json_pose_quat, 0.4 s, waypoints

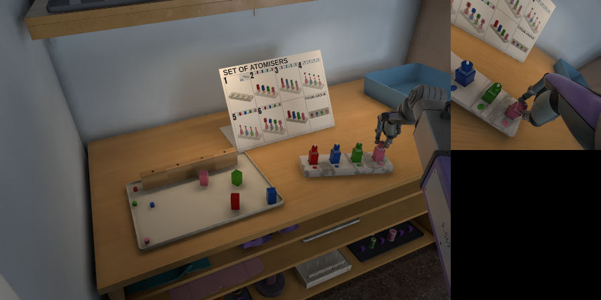R 481 -563 894, 0 0 -100, 77 -64 0, 0, tips 4 38 122, 26 58 122, 5 39 90, -9 33 81, -18 33 72. Base. Camera 170 331 1466, 63 -52 -57, -66 -75 -5
{"arm": {"position": [0.481, -0.563, 0.894], "rotation": [0.001, -0.906, -0.423, -0.003], "gripper": 0.000, "thumb": [0.004, 0.038, 0.122], "index": [0.026, 0.058, 0.122], "middle": [0.005, 0.039, 0.090], "ring": [-0.009, 0.033, 0.081], "little": [-0.018, 0.033, 0.072]}, "base": [0.000, 0.000, 0.000]}

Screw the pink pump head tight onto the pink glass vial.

{"arm": {"position": [0.480, -0.564, 0.894], "thumb": [0.015, 0.041, 0.120], "index": [0.019, 0.057, 0.121], "middle": [0.005, 0.038, 0.090]}}
